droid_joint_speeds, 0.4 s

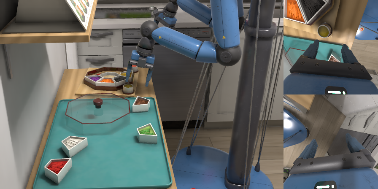R joints 12 -22 136 0 -93 107, 359 -275 917, 35 -8 -93, 81 -48 34, 94. L joints -8 -19 125 -6 -95 108, 354 200 861, 21 8 -98, -96 -19 -22, 75. Torso joints 717. Base. Camera -9 1533 1479, 22 -87 -44, -97 -25 0

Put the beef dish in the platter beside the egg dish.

[0.00, 0.00, 0.00, 0.00, 0.00, 0.00, 0.00, 0.28, -0.02, -0.11, -0.55, -0.28, -0.75, 0.21, 0.000, 0.000, 0.000, 0.000]
